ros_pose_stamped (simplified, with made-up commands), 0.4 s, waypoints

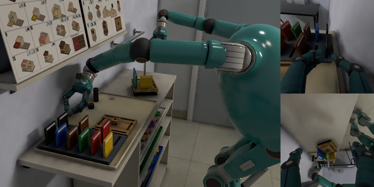R 619 -221 173, -14 55 -82, -97 -23 1, 126, tips 0 -75 146, 12 74 147, -12 74 147. L 619 527 86, -14 82 -55, 98 19 3, 19, tips 0 19 146, 12 -18 147, -12 -17 146. Base. Camera -140 1273 611, 46 -79 -40, -86 -51 3
right_pose: {position: {x: 0.6193, y: -0.2211, z: 0.1729}, orientation: {x: -0.749, y: 0.593, z: 0.235, w: 0.181}}
right_gripper: {position: 0.1261}
right_thumb: {thumb_x: 0.0000, thumb_y: -0.0749, thumb_z: 0.1456}
right_index: {index_x: 0.0115, index_y: 0.0736, index_z: 0.1467}
right_middle: {middle_x: -0.0115, middle_y: 0.0736, middle_z: 0.1467}
left_pose: {position: {x: 0.6185, y: 0.5271, z: 0.0864}, orientation: {x: -0.553, y: -0.685, z: -0.312, w: 0.358}}
left_gripper: {position: 0.0195}
left_thumb: {thumb_x: 0.0000, thumb_y: 0.0187, thumb_z: 0.1456}
left_index: {index_x: 0.0115, index_y: -0.0183, index_z: 0.1467}
left_middle: {middle_x: -0.0115, middle_y: -0.0174, middle_z: 0.1463}
base: {forward: 0.0000, left: 0.0000, turn_left: 0.000}

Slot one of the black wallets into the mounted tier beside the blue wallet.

right_pose: {position: {x: 0.6195, y: -0.2212, z: 0.1731}, orientation: {x: -0.748, y: 0.595, z: 0.233, w: 0.180}}
left_pose: {position: {x: 0.6092, y: 0.5734, z: 0.0764}, orientation: {x: -0.555, y: -0.684, z: -0.311, w: 0.357}}
left_gripper: {position: 0.0142}
left_thumb: {thumb_x: 0.0000, thumb_y: 0.0148, thumb_z: 0.1456}
left_index: {index_x: 0.0115, index_y: -0.0143, index_z: 0.1467}
left_middle: {middle_x: -0.0115, middle_y: -0.0144, middle_z: 0.1463}
base: {forward: 0.0005, left: 0.0002, turn_left: -0.001}
